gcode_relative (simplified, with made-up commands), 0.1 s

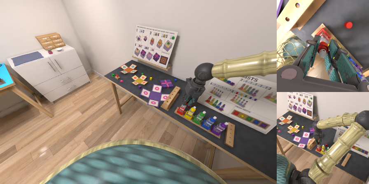R 562 -220 136, 0 0 -100, 4 -100 0, 23. Camera 129 15 623, 67 14 -73, 21 -98 0

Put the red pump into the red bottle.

G91 G1 X0.2 Y-0.1 Z-1.7 A0.0 B0.1 C2.7 S0.0
